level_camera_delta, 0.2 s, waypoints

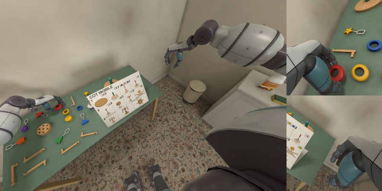R 200 412 575, 0 100 0, -68 0 74, 38, tips 21 29 153, 34 87 154, 9 87 154. L -741 721 406, -1 100 0, -17 0 -98, 49, tips 21 -23 153, 34 -93 155, 9 -92 154. Base. Head -20 54. Camera 775, 0 81 59, 100 0 0

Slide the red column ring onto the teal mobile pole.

R500501500t500500500i500500500m501500500 L501490501500500500486t501483497i499510498m500507498 B500500500
